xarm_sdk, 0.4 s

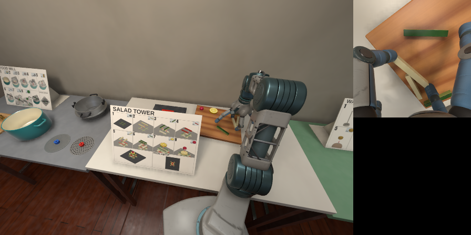R 536 -258 71, 0 0 -100, 99 -16 0, 80, tips 0 -49 157, 108 0 150, 0 50 157, -108 0 150. Base. Camera 21 153 670, 70 -8 -71, -12 -99 0
arm.set_servo_cartesian([536.0, -257.7, 71.0, -179.9, 0.0, 80.6])
arm.set_gripper_position(426)
arm.move_thumb(0.0, -49.2, 157.1)
arm.move_index(108.3, 0.0, 149.8)
arm.move_middle(0.0, 50.1, 157.3)
arm.move_ring(-108.2, 0.0, 149.8)
base.move(0.0, 0.0, 0.0)

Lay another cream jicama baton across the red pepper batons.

arm.set_servo_cartesian([551.3, -219.1, 78.3, -179.9, 0.0, 80.1])
arm.set_gripper_position(348)
arm.move_thumb(0.0, -44.9, 156.5)
arm.move_index(106.6, 0.0, 150.7)
arm.move_middle(0.0, 43.9, 156.5)
arm.move_ring(-106.6, 0.0, 150.7)
